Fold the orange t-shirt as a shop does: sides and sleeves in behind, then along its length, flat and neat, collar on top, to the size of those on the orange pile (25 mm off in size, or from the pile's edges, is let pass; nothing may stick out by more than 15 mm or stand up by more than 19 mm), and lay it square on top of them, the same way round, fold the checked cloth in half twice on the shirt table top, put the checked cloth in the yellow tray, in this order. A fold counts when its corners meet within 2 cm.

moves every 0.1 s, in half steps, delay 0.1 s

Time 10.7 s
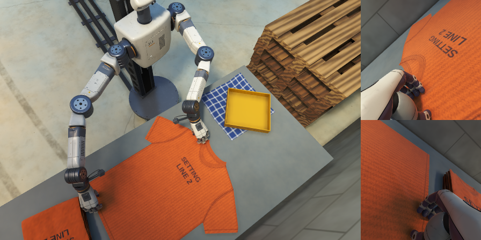C566 R404799266501600500533500406034t515521625i521570625m504571625r488570622l473572609e388741369 L530799352500600499447501585035t515479624i521429625m504429625r488430622l473427609e540749454

Rt500506500i500495500m500496501r500495500l500495500 Lt500495500i500505500m500505500r500505500l500505500
Rt500506500i500495500m500496501r500495500l500495500 Lt500495500i500505500m500505500r500505500l500505500
R499508498t500506500i500494500m500496500r500494500l500495500 Lt500495500i500506500m500505500r500505500l500505500
R499510498t500506500i500494500m500495500r500495500l500495500 Lt500494500i500506500m500505500r500505500l500505500
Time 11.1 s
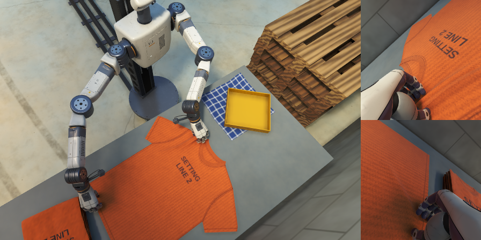C566 R404799266501600500533500406026t515525625i521565626m504566625r488564622l473566609e388741369 L531799352500600499447501585026t515475625i521434626m504434625r488436622l473433609e540749454

Rt500506500i500494500m500495500r500494500l500495500 Lt500494500i500506500m500505500r500505500l500505500
Rt500507499i500494499m500495500r500494500l500495500 Lt500494500i500506500m500505500r500505500l500505500
Rt500507500i500493500m500495500r500494500l500495500 Lt500494500i500507500m500505500r500505500l500505500
Rt500507500i500494500m500495500r500494500l500495500 Lt500494500i500507500m500505500r500505500l500505500
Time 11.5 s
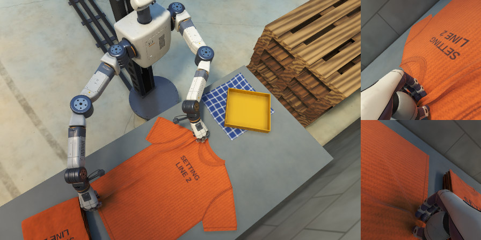C566 R404799266501600500533500406014t515530625i521559626m504560625r488557622l473560609e388741369 L531799352500600499447501585015t515469625i521440626m504439625r488442622l472439609e540749454

Rt500506500i500494500m500495500r500494500l500495500 L502512499t500493499i500508499m500505500r500505500l500505500
R499510498t500508499i500492499m500495500r500494500l500495500 Lt500493500i500508499m500506500r500506500l500506500
Rt500504499i500492498m500495500l500495500 Lt500493499i500508498m500506499r500506500l500506500
Ri500492498m500494500l500495500 Lt500498499m500506499l500506500
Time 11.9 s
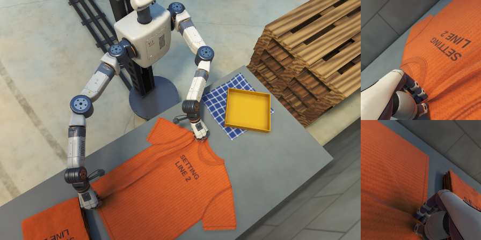C566 R404799266501600500533500406006t515534626i521554627m504555626r487550622l473554609e388741369 L531799352500600499447501585004t515465625i521447626m504445626r488448622l472445609e540749454

Ri499497499m500494500 Lm500507499
R499508498t501506498i499498499m500499499 Lt500494499i499503499m500502499
R499502498t502517495i499493497m500498498 L500504500t501483496i499508497m500503498
R499494498t503529490i499487495m500495497 L500494500t503471489i498513494m500505496
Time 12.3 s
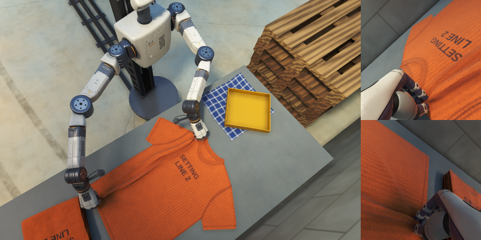C566 R404799266501600500533500406002t514532626i521550626m504550626r488548622l473549609e388741369 L531799352500600499447501585002t515466625i522449626m504449626r488453622l472451609e540749454

R502480499498498501500t505540482i498482491m501491495 L504480500500500500500t505461481i497521490m501510494
R507464500495498499500t505540481i497481491 L509466499496500498500t505461480i497522490
R511450503491500496500t505540480m501491495r500499499 L514452504492500495500
R516446504489500493500 L516446504489500493500
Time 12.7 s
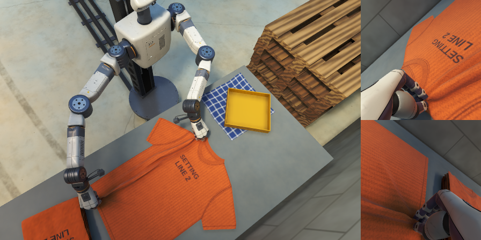C566 R404796266501600499534499406000t515536625i522551626m505550625r487548622l473549609e386739370 L532796352501600499447501585000t515462625i522447626m504447626r488453622l472451609e541747454

R521444504485500490500i497478490 L521444504488500491500i497523489m500511494
R523446503485500490500 L523446503487500489500
R521446504487500489500 L522446506485500490500
R518446503488500491500 L522446506486502492500
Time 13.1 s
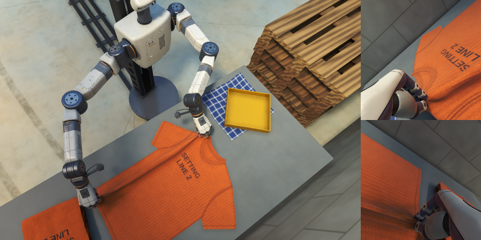C566 R408784266506599489533488406000t514536625i522550626m504550625r487548622l473549609e379738374 L536785352507599491448512584000t515462625i522448626m504447626r488453622l472451609e547743457

R516452504488500491500 L521452504489500493500e522472517
R515460503489500493500 L515460503490500492500
R510472501492500495500 L510470501492500495500
R507480500495500496500 L507480500495500496500
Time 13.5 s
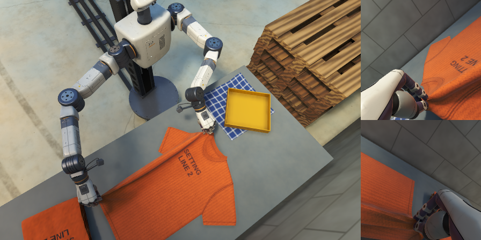C566 R412774267512597481532478408000t514536625i522550626m504551626r487547622l473549609e374738376 L540775353513597482449522583000t515462625i522448626m504447626r488453622l472451609e551738460

R505490501m501489494 L507490500
hold
hold
hold
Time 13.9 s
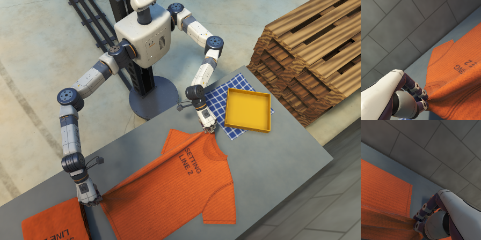C566 R413772267514597479532475408000t515536625i522550626m506551626r487547622l473549609e374738377 L541772353515597480449525583000t515462625i522448626m504447626r488453622l472451609e552737461

hold
R500498500 L500498500
R501490497497498499500 L502492499497500499500
R504482495496498498500 L505482497496500498500
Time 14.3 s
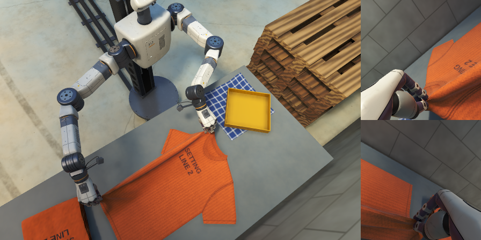C566 R413772267514597479532476408000t515536625i522550626m507551626r487547621l473549609e374738377 L541772353515597480449525583000t515462625i522448626m504447626r488453622l472451609e552737461

R508470493495500496500 L510470497494500497500
R511460491492500495500 L512460493492500495500
R514450489490500494500 L515450491490500494500
R516442488489500493500e507488496 L516440488489500493500
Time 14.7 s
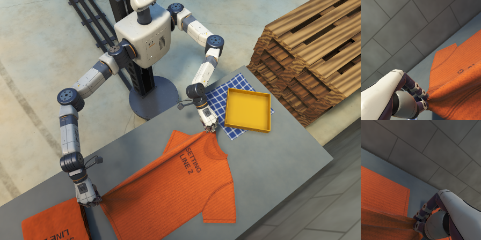C566 R415766265517596476532472409000t515536625i522550626m507551626r487547621l473549609e374737376 L543767352517596476450529582000t515462625i522448626m504447626r488453622l472451609e553735461

R515438486488500491500e509482495 L519438489488500491500
R515438486488500491500 L519438489488500491500
R515440486489500493500 L521440488488500491500
R518440487489500493500 L520438486489500493500e497474502
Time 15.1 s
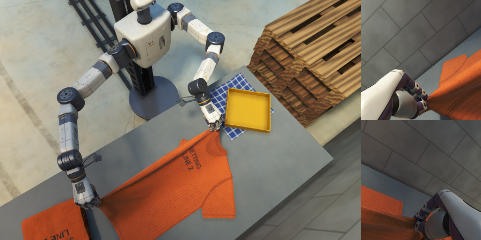C566 R418754262522592468530462412000t515536625i522550626m507551626r487547621l473549609e376734375 L546754349522592468452538579000t515462625i522448626m504447626r488453622l472451609e553730462

R517438485488500491500 L518436487489500493500e496470505
R517436485488500491500 L519438489488500491500e495464503
R517436485488500491500 L519436489486500492500e494458506
R518438487489500493500 L519438489486500492500e494462506
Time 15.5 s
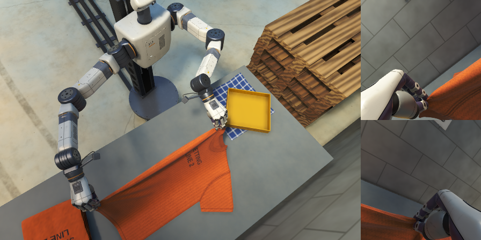C566 R422741259527588461527454416000t515536625i522550626m507551626r487547621l473549609e379732374 L550741346527588461455547576000t515462625i522448626m504447626r488453622l472451609e552724462

R513446487489500493500 L517446490489500493500e493472504
R513454490490500494500 L514456492491500493500
R508468493492502495500 L510466494492500495500
R506476494 L507476496
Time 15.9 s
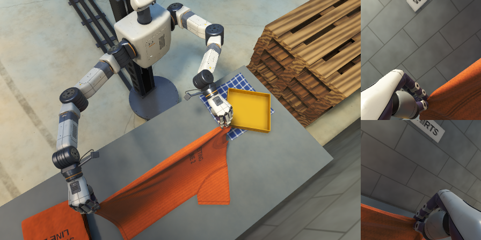C566 R425730257532583455525446419000t515537625i522550626m507551626r487547621l473549609e382729372 L554730344531583454457555572000t515462625i522448626m504447626r488453622l472451609e550718463

R502486496497500499500 L506486499
hold
L500500500499500498500
L500500500
